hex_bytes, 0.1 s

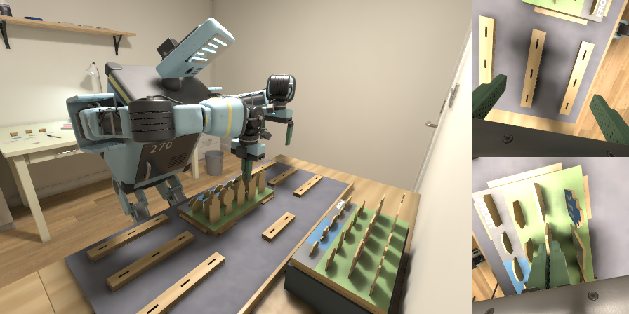R 47 346 717, 0 100 0, 76 0 -65, 2. L 163 258 881, 0 100 -1, -76 0 65, 110. Base. Camera 444, 1 36 93, 100 -3 0

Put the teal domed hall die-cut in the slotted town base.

801800815800800800FFF800800800800800800000800800800
